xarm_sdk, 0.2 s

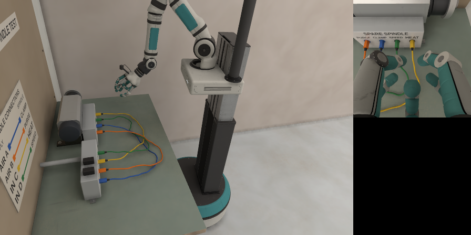R 535 -53 212, 71 11 -69, -46 -67 -59, 40, tips 0 -29 147, 27 -9 147, 20 28 147, 12 -17 93, -33 -11 147. Base. Camera 422 1256 904, -15 -82 -56, -99 14 7
arm.set_servo_cartesian([534.8, -52.9, 211.7, -139.7, -25.1, -54.4])
arm.set_gripper_position(213)
arm.move_thumb(0.0, -28.6, 146.8)
arm.move_index(27.2, -8.8, 147.0)
arm.move_middle(20.2, 27.7, 146.5)
arm.move_ring(12.1, -16.7, 93.4)
arm.move_little(-33.1, -10.8, 146.7)
base.move(0.0, 0.0, 0.0)

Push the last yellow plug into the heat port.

finish()
